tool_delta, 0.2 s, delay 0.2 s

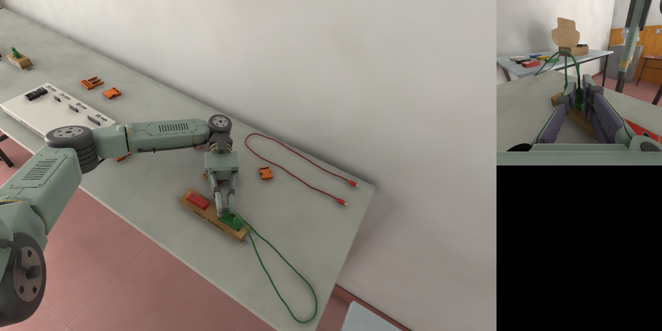R -15 567 365, 13 6 -99, -99 0 -13, 11. Base. Camera 627, 5 75 66, 100 -7 0

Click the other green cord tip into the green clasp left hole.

R491500501500499500489 B500500500
